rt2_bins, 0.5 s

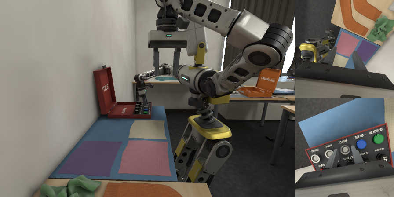R 273 -361 67, -24 7 -97, 29 96 0, 40. L 316 335 401, 0 0 -100, 100 -3 0, 50. Base. Camera 461 841 466, -16 -95 -28, -99 17 0

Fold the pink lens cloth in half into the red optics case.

0 133 169 154 121 116 93 162 137 121 89 128 128 122 140 128 128 128
